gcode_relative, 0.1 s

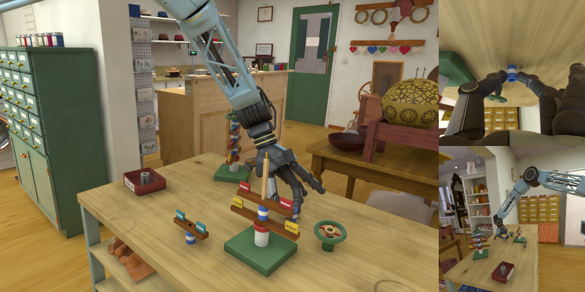R 621 -629 36, -16 -46 -87, 92 -39 3, 17, tips 0 -21 175, 30 117 164, 0 20 177, -30 116 165. Camera -91 -700 431, 89 34 -31, 37 -93 1

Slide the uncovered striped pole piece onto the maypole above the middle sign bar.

G91 G1 X0.0 Y0.0 Z14.2 A0.0 B0.0 C0.0 S2.1
M100 (index) 0.0 -2.3 1.8
M100 (ring) 0.0 -1.8 1.9
